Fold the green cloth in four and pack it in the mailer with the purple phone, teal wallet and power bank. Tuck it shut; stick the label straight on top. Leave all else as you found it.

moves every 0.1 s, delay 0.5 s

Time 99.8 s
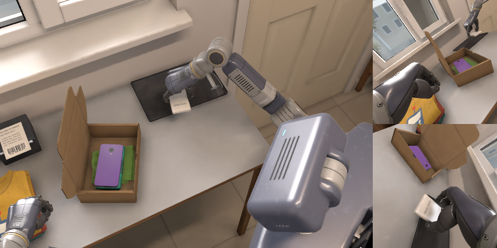C555 R489758453495598517402499478037t515510624i514579625m506545563r490543556l478542551e575753432 L408748355510590541507541409000t515457624i521447626m504448625r487449622l472447610e449741256

R471495455499506500500t500524496i503478496e462490499
R467497458499506500500e458489496
R463500467500505501500
R459504478
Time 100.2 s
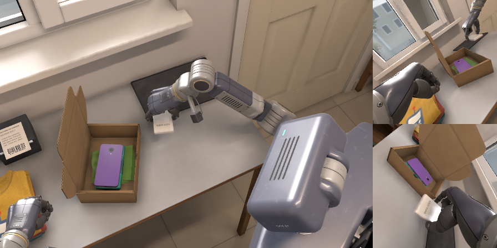C555 R477756432496598517401498488037t515510624i514579625m506545563r490543556l478542551e565754431 L408748355510590541507541409000t515457624i521447626m504448625r487449622l472447610e449741256

R460505489500501501500
R466505495
R474504499
R483503500
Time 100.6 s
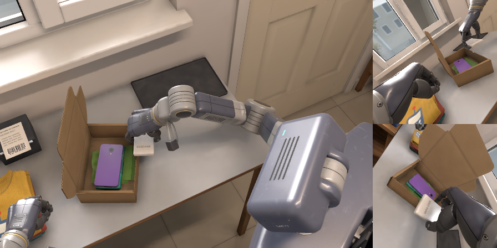C555 R464755412498599517400499497037t514511624i515579625m506545563r490543556l478542551e548749431 L408748355510590541507541409000t515457624i521447626m504448625r487449622l472447610e449741256

R491501501
R497500501
hold
hold
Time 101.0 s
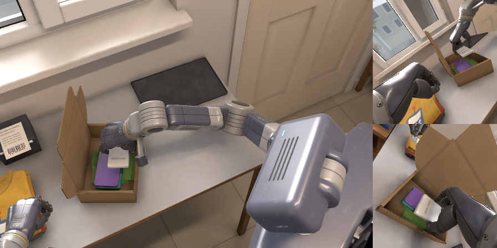C555 R446757405499598517400499500037t513511624i515579625m506545563r490543556l478542551e534745427 L408748355510590541507541409000t515457624i521447626m504448625r487449622l472447610e449741256

hold
hold
hold
R502498501
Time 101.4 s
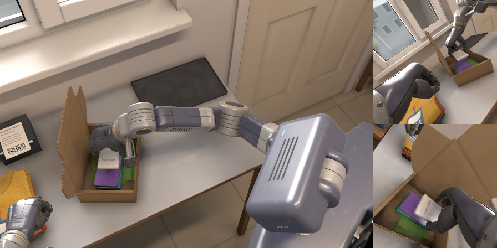C555 R440758405498598517400498500037t513511624i515579625m506545563r490543556l478542551e531744425 L408748355510590541507541409000t515457624i521447626m504448625r487449622l472447610e449741256

hold
Rt503523497
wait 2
R496508500 L504499507
R492517500 L508500514
R490522500 L510500519
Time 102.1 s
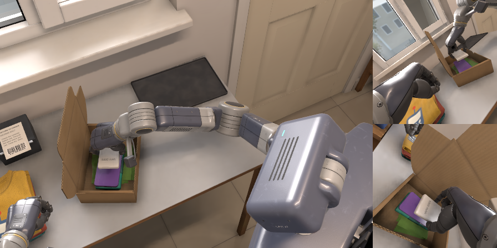C555 R441758406498598517400498500037t513511624i515579625m506545563r490543556l478542551e531744425 L408748355510590541507541409000t515457624i521447626m504448625r487449622l472447610e449741256

R489522501e497503496 L509499519
R492520500500500500500 L507499515
R496515500t501524496 L506499511
R499513500 L504499505
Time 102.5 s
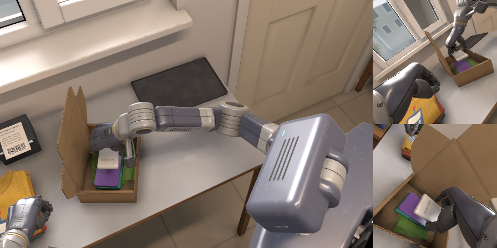C555 R440759406498598517400498500037t515510624i515579625m506545563r490543556l478542551e531745425 L408748356510590541508541409000t515457624i521447626m504448625r487449622l472447610e449741257

R501511500498500500500
R501508501494500500500
R501504502491500500500
R502505502490500500500
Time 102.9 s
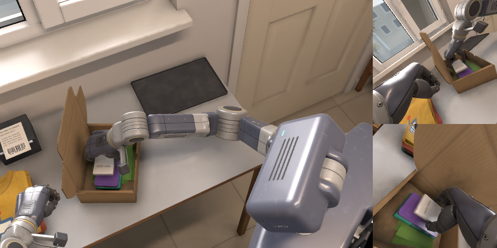C555 R435769406498598517400498500037t515510624i515579625m506545563r490543556l478542551e530747423 L412748364511590541507541409000t515457624i521447626m504448625r487449622l472447610e447741261

R502507502490500500500
R502507502492500500500
R502508501494500500500
hold
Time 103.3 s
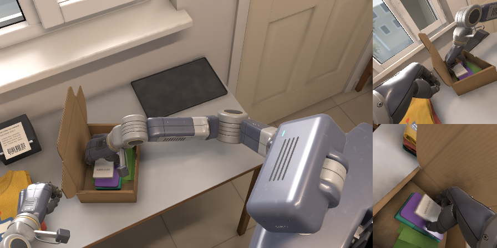C555 R434774406498599513400498500037t514510624i515579625m506545563r490543556l478542551e532749422 L412748365510590541507541409000t515457624i521447626m504448625r487449622l472447610e447741261

hold
hold
hold
L501499502
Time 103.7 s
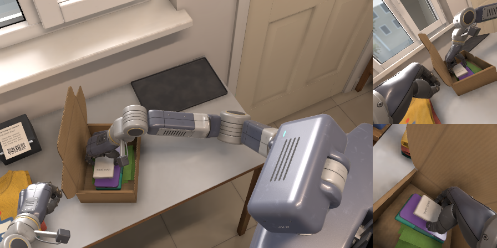C555 R434774406498600500400498500037t513510624i515579625m506545563r490543556l478542551e533750422 L412748365510590541507541409000t515457624i521447626m504448625r487449622l472447610e447741261

hold
hold
L500500501
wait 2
L510500500501499500500
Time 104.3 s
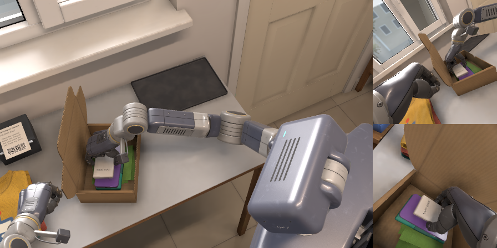C555 R434774406498600497400498500037t513510624i515579625m506545563r490543556l478542551e533750422 L413748365510590541507541409000t515457624i521447626m504448625r487449622l472447610e447741262

L520501500502497501500e509507489
L524502500504494502500e515512485
L525503501506491502500e519517485
L525504503507488503500e523521487
L523504505508487504500i500502499e525523490
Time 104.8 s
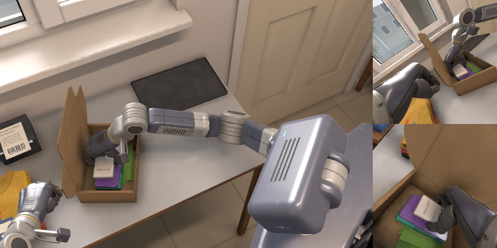C555 R434774406499600497400499500037t513510624i515579625m506545563r490543556l478542551e533750422 L413748366510590542508541409000t515457624i521447626m504448625r487449622l472447610e446741262

Rt504524497 L522504508509487504500e526526497
L520503511509486505500t501497499e528531506
L517501514508485506500e531536517
L514499517507485507500i500501500
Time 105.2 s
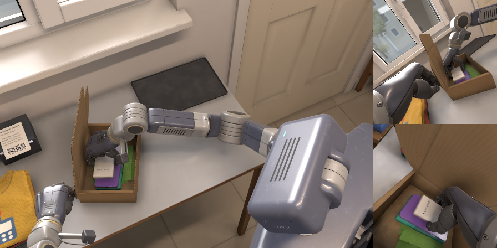C555 R434774406499600497400499500037t513510624i515579625m506545563r490543556l478542551e533750422 L423749366502587549517548414000t514457624i521448626m504448625r487449622l472447610e453747256

L509496520504485506500
L504494522501485504500
L499495521500487502500
L496496519499489501500
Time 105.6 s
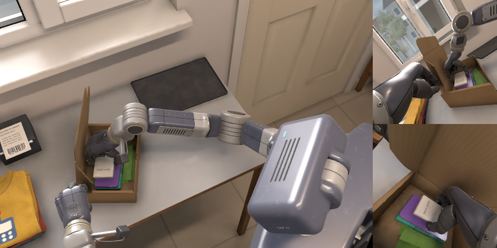C555 R434774406499600497400499500037t513510624i515579625m506545563r490543556l478542551e533750422 L430750370484580558530560426000t514457624i521448625m504448625r487449622l472447610e465759254

L496497514498491501500
L499498510499494500500t500497498
L505500502
L514503494t500497499
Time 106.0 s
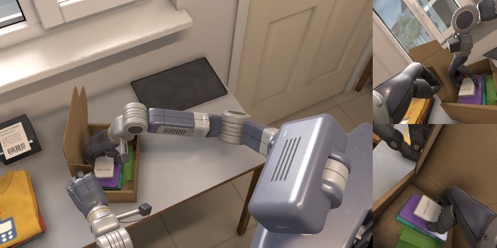C555 R434774406498600497400498500037t513510624i515579625m506545563r490543556l478542551e533750422 L432748378465575557540567437000t514457624i521448625m504448625r487449622l472447610e476772269

L522506488498500500500
L527507485497501499500e528511495
L526506486495503497500e513505494
L523506489491506494500e492497496
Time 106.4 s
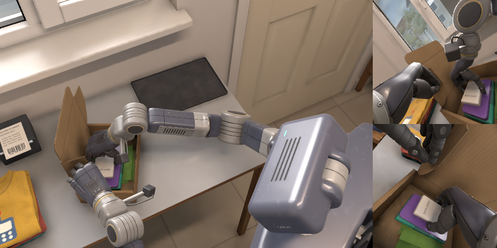C555 R434774406498600497400498500037t513510624i515579625m506545563r490543556l478542551e533750422 L431746383459575552547566442000t514457624i522447626m504450624r487449622l472447610e473773279

L516505493489507493500e475490498
L510503496490507493500t501497499e469486500
L507502497491506494500e472487501
L505502498493505496500e478489502
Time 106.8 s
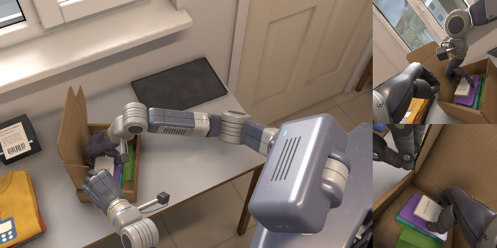C555 R434774406498600497400498500037t513510624i515579625m506545563r490543556l478542551e533750422 L441748377460577551547564440000t514457624i522447626m504448625r487449622l472447610e483777278

L504501499495503497500
L503501499497502498500
L502500500498501499500
hold
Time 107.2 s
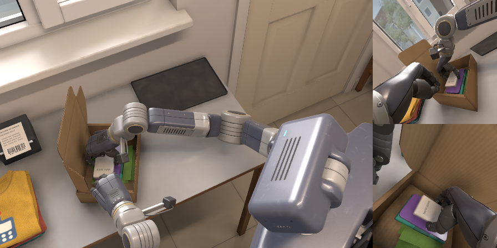C555 R434774406498600497400498500037t513510624i515579625m506545563r490543556l478542551e533750422 L448751374473587542546550427000t514457624i522447626m504448625r487449622l472447610e476774277

R502508500 Li499503499
hold
Rt503518499i502484498
R502504499t501506500i501494500
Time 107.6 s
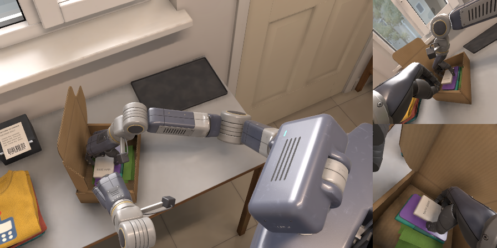C555 R434774406498600497400498500037t513510624i515579625m506545563r490543556l478542551e533750422 L450751373478590537545543421000t514457624i522447626m504448625r487449622l472447610e469771277

R502501499t500499500i500501500
Rt500498500i500502500
Rt500497500i500503500
Rt500496500i500504500 L501499499
R502499500t501495500i500506500m500499505r500498504l500498504
